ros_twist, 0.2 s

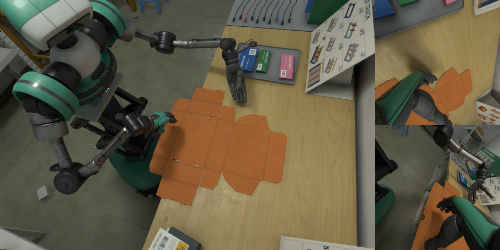R 365 -82 58, 9 -2 -100, 17 99 -1, 84, tips 15 -3 125, 21 97 126, 4 96 126, -12 97 121, -28 98 106. L 661 148 99, 33 -94 -10, -20 -17 96, 96, tips 15 12 123, 21 -105 124, 4 -106 125, -13 -107 121, -28 -105 102. Base. Camera 744 -468 889, -29 44 -85, 94 31 -15

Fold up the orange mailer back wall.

right_twist: {linear: {x: 0.000, y: 0.001, z: -0.084}, angular: {x: 0.00, y: 0.00, z: 0.00}}
right_gripper: {position: 0.084}
right_thumb: {thumb_x: 0.000, thumb_y: 0.000, thumb_z: 0.000}
right_index: {index_x: 0.000, index_y: 0.000, index_z: 0.000}
right_middle: {middle_x: 0.000, middle_y: 0.000, middle_z: 0.000}
right_ring: {ring_x: 0.000, ring_y: 0.000, ring_z: 0.000}
right_little: {little_x: 0.000, little_y: 0.000, little_z: 0.000}
left_twist: {linear: {x: 0.079, y: 0.040, z: -0.031}, angular: {x: -0.62, y: 0.60, z: 0.65}}
left_gripper: {position: 0.096}
left_thumb: {thumb_x: 0.000, thumb_y: 0.000, thumb_z: 0.000}
left_index: {index_x: 0.000, index_y: 0.000, index_z: 0.000}
left_middle: {middle_x: 0.000, middle_y: 0.000, middle_z: 0.000}
left_ring: {ring_x: 0.000, ring_y: 0.000, ring_z: 0.000}
left_little: {little_x: 0.000, little_y: 0.000, little_z: 0.000}
cmd_vel: {linear: {x: 0.000, y: 0.000}, angular: {z: 0.00}}
